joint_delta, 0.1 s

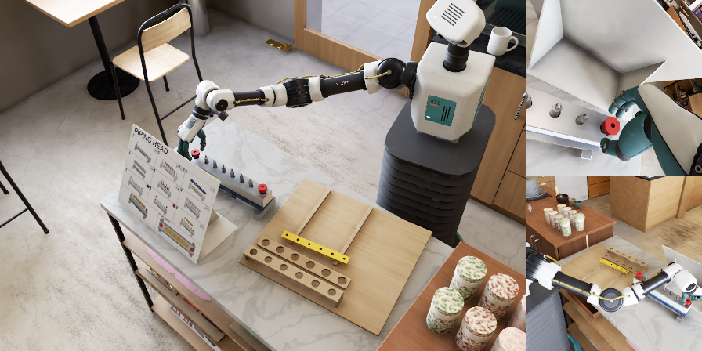R joints 43 64 57 55 -72 -11, 466 -728 925, 0 0 -100, 94 -34 0, 42, tips 14 18 124, 24 75 125, 6 75 125, -10 40 66, -21 40 59. Torso joints 264. Base. Camera 1431 194 2160, -57 -38 -73, -50 86 -6

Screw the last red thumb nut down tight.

R496502502503501502499t500500500i500501500r500500500l500500500 B500500500
